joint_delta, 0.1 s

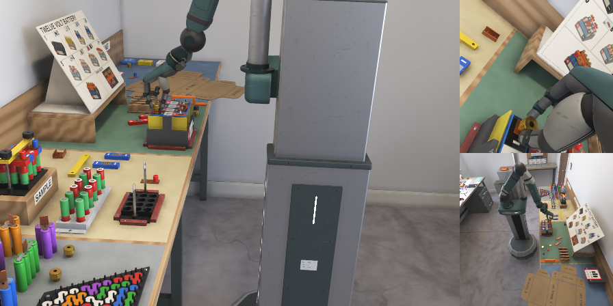R joints -78 35 127 -19 -1, 144 478 954, 1 0 -100, 19 98 0, 8, tips 13 30 125, 17 61 126, 6 45 70. Torso joints 746. Base. Camera -1415 192 1431, 93 3 -37, 5 -100 4

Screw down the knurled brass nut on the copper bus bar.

R499499500500501501t503498499i498502500m500500499 B500500500
